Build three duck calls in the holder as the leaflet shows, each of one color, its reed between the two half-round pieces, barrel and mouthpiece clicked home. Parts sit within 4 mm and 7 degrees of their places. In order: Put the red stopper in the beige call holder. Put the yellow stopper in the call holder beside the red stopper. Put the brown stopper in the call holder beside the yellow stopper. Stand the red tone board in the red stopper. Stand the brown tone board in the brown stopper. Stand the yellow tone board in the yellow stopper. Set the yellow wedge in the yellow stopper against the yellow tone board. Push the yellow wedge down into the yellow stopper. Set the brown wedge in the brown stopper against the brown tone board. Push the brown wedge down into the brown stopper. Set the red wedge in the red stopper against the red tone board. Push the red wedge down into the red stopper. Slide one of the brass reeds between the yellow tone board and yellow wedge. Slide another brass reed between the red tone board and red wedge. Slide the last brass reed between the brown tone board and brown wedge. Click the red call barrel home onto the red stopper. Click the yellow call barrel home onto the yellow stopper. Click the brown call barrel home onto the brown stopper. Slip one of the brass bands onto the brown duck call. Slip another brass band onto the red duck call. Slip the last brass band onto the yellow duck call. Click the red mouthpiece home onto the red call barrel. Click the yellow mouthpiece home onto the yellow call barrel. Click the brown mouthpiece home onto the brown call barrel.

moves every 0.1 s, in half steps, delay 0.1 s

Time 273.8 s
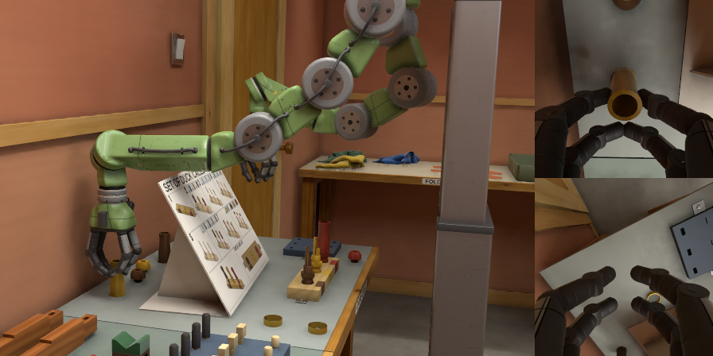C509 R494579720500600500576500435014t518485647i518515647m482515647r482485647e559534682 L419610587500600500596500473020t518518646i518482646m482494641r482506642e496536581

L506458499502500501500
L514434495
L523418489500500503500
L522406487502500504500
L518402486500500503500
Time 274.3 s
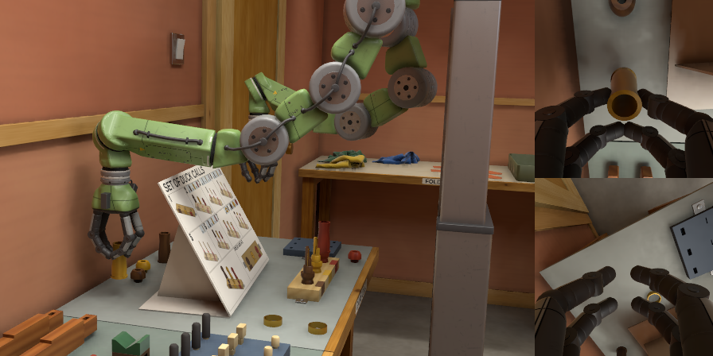C509 R494579720500600500576500435014t518485647i518515647m482515647r482485647e559534682 L421598586498600501596502473020t518518646i518482646m482495642r482506642e500538581

L504400491
L491400496500500497500
R500500500 L484404505499498494500
L483414513498498493500
L488434513
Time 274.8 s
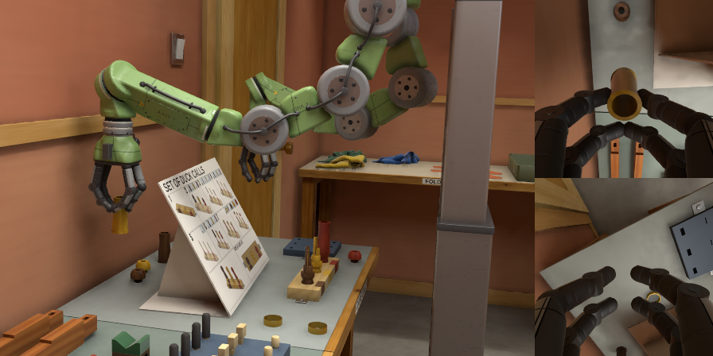C509 R494579720500600500576500435014t518485647i518515647m482515647r482485647e559534682 L422573585497600501596503474020t518518646i518482646m482495642r482506642e497531580

L495456511
L501478506
hold
hold
hold
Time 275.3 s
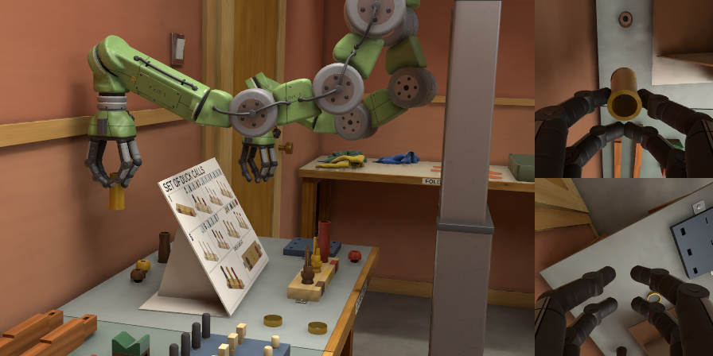C509 R494579720500600500576500435014t518485647i518515647m482515647r482485647e559534682 L420563587499600500597501474020t518518646i518482646m482495642r482506642e493524581

B500501501
B495505511
B488512528
B481520545
Lt500485494i500520492m500506497r500493497 B478523552
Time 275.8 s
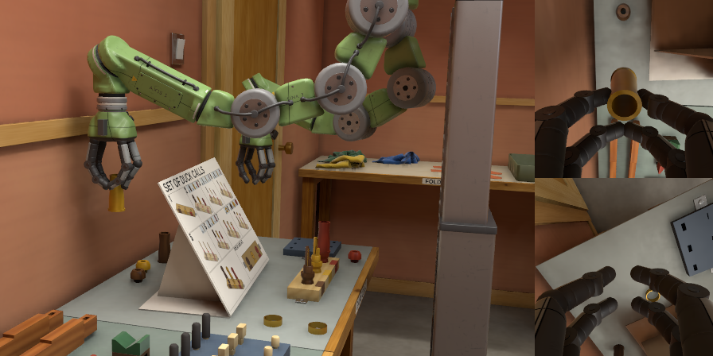C509 R491580715500600499579499438014t518485647i518515647m482515647r482485647e558534679 L422563580500600499597500477020t518518646i518482646m482495642r482506642e496524576

L507498483503500500500t500490497i500513496m500500501r500500501 B479522548
Lt500492497i500510497m500498501r500502501 B485516534
Li500511497m500498501 B494507515
hold
L491498526t501491497i500513496m500501500r500499500
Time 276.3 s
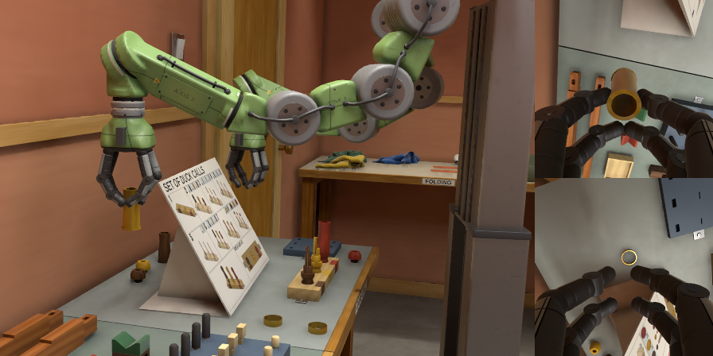C509 R487577686500600501586501450014t518485647i518515647m482515647r482485647e556534664 L437563542499600501600501491021t518518646i518481647m482493643r482508643e509524553

hold
hold
Lt500491497
hold
hold
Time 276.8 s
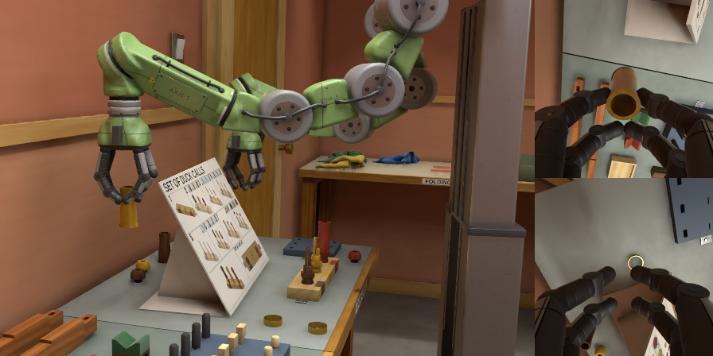C509 R485579691500600500586500449014t518485647i518515647m482515647r482485647e556534665 L435563548500600500600500491021t519518646i518481647m482493643r482508643e509524554

Li500514495m500502499r500498499
Lt500490497i500515495
L500498507r500497499
L511488505m500502499r500497499
L528472503
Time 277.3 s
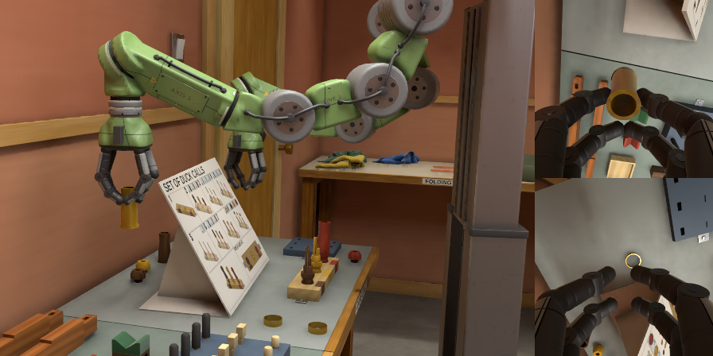C509 R485579690500600500586500449014t518485647i518515647m482515647r482485647e556534664 L435563547500600500600500491021t519518647i518481647m482493643r482507643e508524554

L555466510500504500500e543478509
L582474523498512499500t500489496i500516494m500503498r500497498e571474515
L600486536497516498500t500487495i500519493m500506497r500495497e589478520
L603496546496518495500t500486494i501521491m500508496r500492496e593484521
L598504556495522494500t500484493i501523490m500509495r500491495e588490522
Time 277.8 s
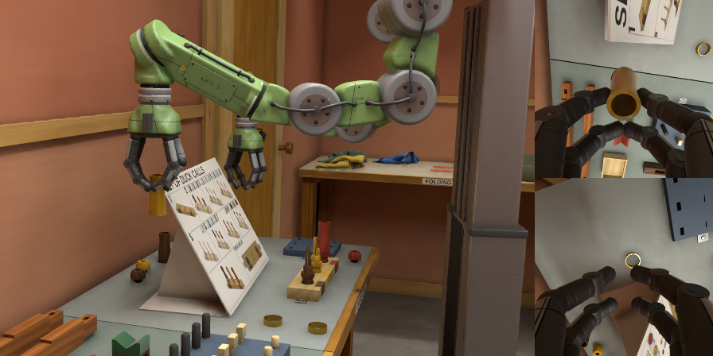C509 R486579690500600500586500449014t518485647i518515647m482515647r482485647e556534664 L450557551500600499599500484021t519518647i518481647m482494642r482507642e523520557

L593512563495524494500t500483493i501524489m500510495r500490495e581500522
L588518569496524492500i501524490e575504520
L583520573498526493500e565510516
L578520579499526494500e558516512
L576522583499526494500
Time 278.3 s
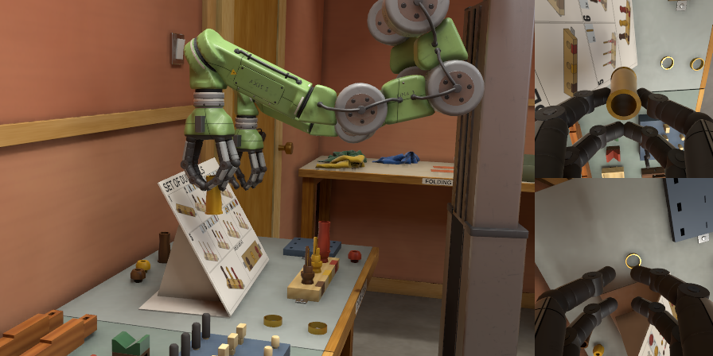C509 R485579690500600500586500449014t518485647i518515647m482515647r482485647e556534665 L474560568503600494593495464020t519517646i518481647m482495642r482506642e545521562

L575522584501528496500
L573522586502528497500
L573522586504528498500
L575522584506528499500
L577520581506526499500
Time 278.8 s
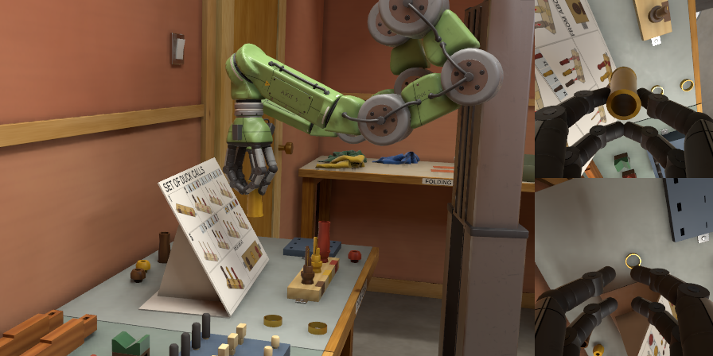C509 R486579690500600500586500449014t518485647i518515647m482515647r482485647e556535665 L493565590503600493581494442020t519517646i518481647m482495642r482506642e557526563

L582520577506526499500i501524490e528516488
L583520576507524500500i501524490e528510486
L586524573507524500500i501524490e522510484
L584530569506522502500i502524490
L580540563504520501500i502524490
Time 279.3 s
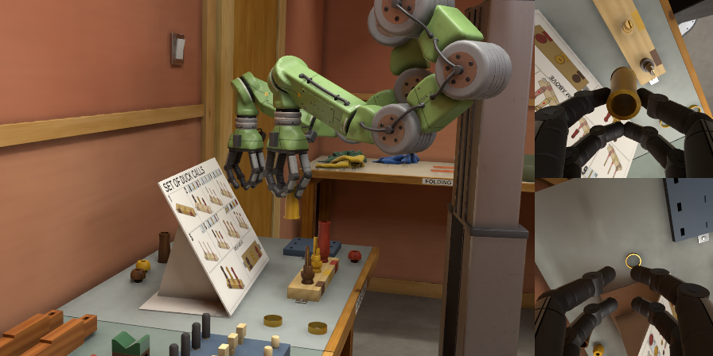C509 R486579690500600500586500449014t518485647i518515647m482515647r482485647e556535665 L513571611501600497566497425020t519517646i518481647m482495642r482506642e565530560

L562546548504514501500i502524490
L539546528503510500500i502524490e505524494
L519534511i502524490
Lt499484493i502524490
Lt499486494i502521492m500506497r500493497
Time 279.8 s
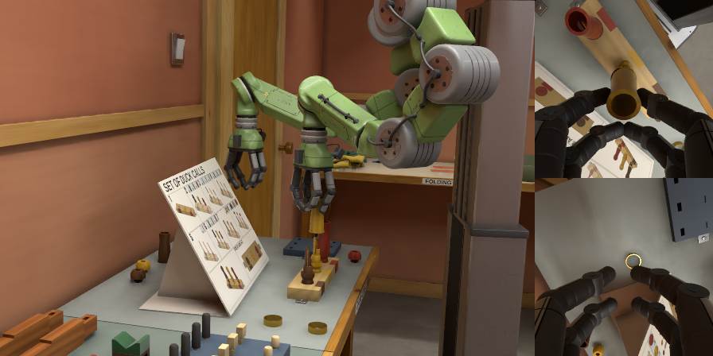C509 R486579690500600500586500449014t518485647i518515647m482515647r482485647e556535665 L526581621500600498557499418020t519517646i518481647m482495642r482506642e566536559

Lt500491496i502514495m500500501r500500501
Lt500493497i502511496m500498501r500502501
Li502511497
Li502511496
L502496497i502511496
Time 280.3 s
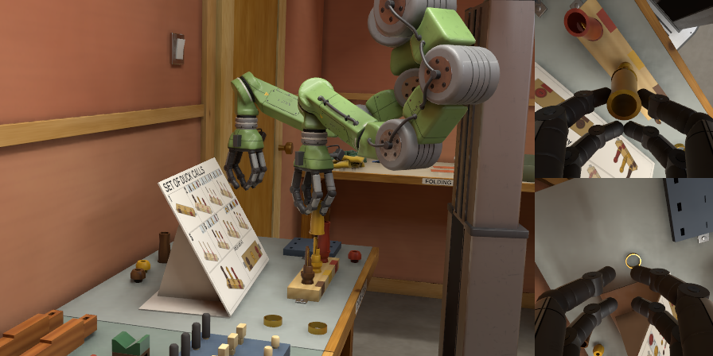C509 R486579690500600500586500449014t518485647i518515647m482515647r482485647e556535665 L526581621500600499557499418021t518518646i518481647m482493643r482508643e566536558

Li502511496
Li502511496
Li502511496
Li502511496
L504500498i502511496
L504508498502500501500i502511496
L504518495503500502500i502511496
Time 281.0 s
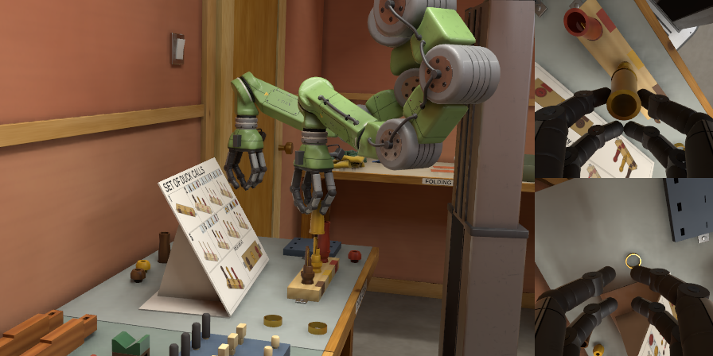C509 R486579690500600500586500449014t518485647i518515647m482515647r482485647e556535665 L526581621500600499557499418021t518518646i518481647m482492643r482508643e566536558

L504530495i502511496
L502538497i502511496
L501544498i502511496
L501544498i502511496
L501538498i502511496
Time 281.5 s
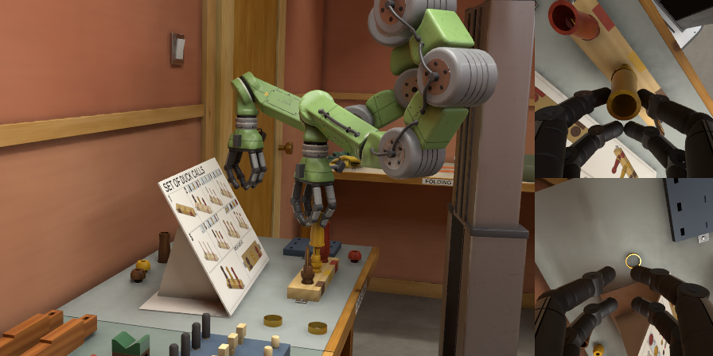C509 R486579690500600500586500449014t518485647i518515647m482515647r482485647e556535665 L526589621499600500557501418021t518518646i518481646m482492643r482508643e567540556

L501528498i502511496
L501520498i502511496
L503514500i502512497
L504512498t500491497i502514495m500502499r500498499
Lt500489497i502517494m500505498r500495498
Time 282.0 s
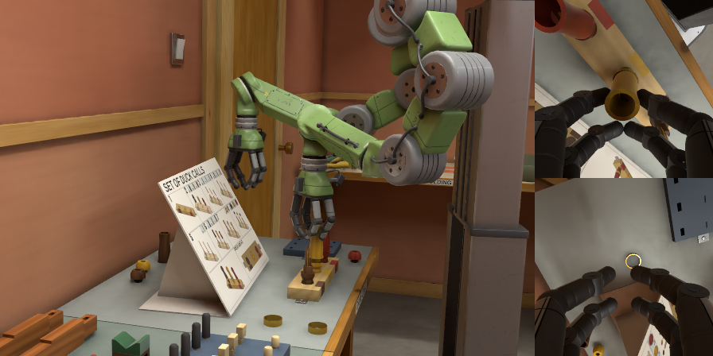C509 R486579690500600500586500449014t518485647i518515647m482515647r482485647e556535665 L526596621499600501557501418021t518518646i518481646m482492643r482508643e568543556

Lt500488496i502519493m500507497r500493497
Lt500486495i502521492m500508496r500492496
L501502498t500484494i502525490m500510495r500489495
L500500497i502525490m500510495
L500498497i502524490
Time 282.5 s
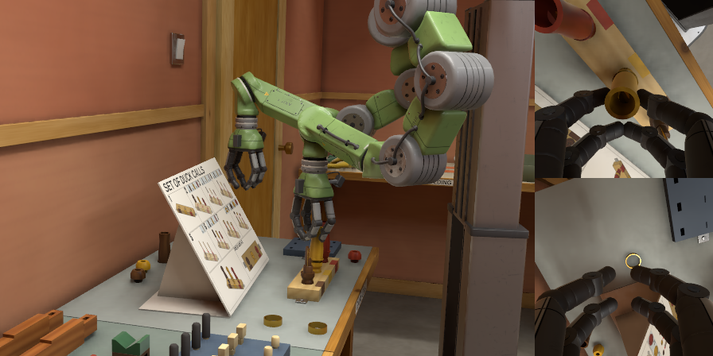C509 R486579690500600500586500449014t518485647i518515647m482515647r482485647e556535665 L526597621499600501557501418020t518517646i518481646m482494642r482506642e568543556

Li502524490
L501502498i501524490
L501504498t500489496i502517494m500504499r500497499
L501506498t500491497i502515495m500501500r500499500
Lt500489496i501517493m500504498r500497498
Lt500487495i501520492m500507497r500494497
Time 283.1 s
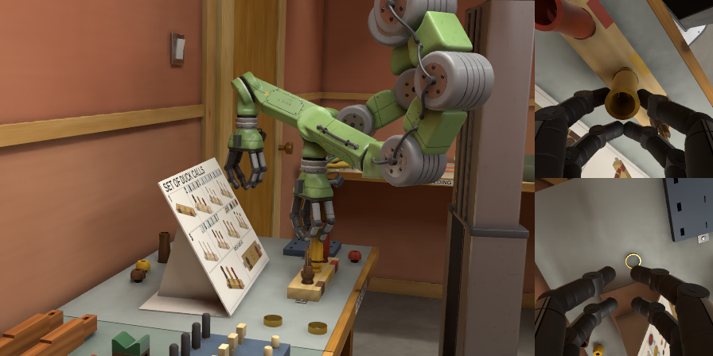C509 R486579690500600500586500449014t518485647i518515647m482515647r482485647e556535665 L526597620499600501557501418020t518518646i518481647m482494643r482507643e568543556

Lt500486495i501522491m500509496r500491496
Lt500484494i501524490m500510495r500490495
Li501524490
L502500497i501524490m500510495
L501498496i501524490
L500496497i501524490
L500498497t500489496i501518493m500503498r500497498
L502500497500500503500t500493498i501512496m500498501r500502501
